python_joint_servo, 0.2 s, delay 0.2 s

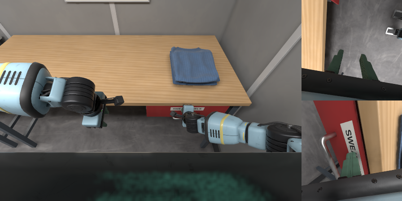R joints 56 28 -95 71 -5 -44 10, 556 -193 738, 77 0 -64, 64 -2 77, 0. L joints 98 45 -110 128 63 -73 -3, 369 178 961, 26 -1 -97, -97 2 -26, 41. Torso joints 516. Base. Head 0 52. Camera 84 0 1434, 62 0 -79, 0 -100 0
right.servo_j([0.984, 0.485, -1.665, 1.245, -0.093, -0.768, 0.173])
right.gripper.move(0.000)
left.servo_j([1.715, 0.793, -1.918, 2.231, 1.092, -1.274, -0.054])
left.gripper.move(0.041)
torso.move(0.516)
base.move(0.000, 0.000, 0.000)
head.move(0.000, 0.908)

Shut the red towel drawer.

right.servo_j([0.973, 0.489, -1.657, 1.254, -0.106, -0.785, 0.178])
right.gripper.move(0.005)
left.servo_j([1.716, 0.793, -1.918, 2.230, 1.093, -1.274, -0.055])
base.move(0.001, 0.000, 0.001)
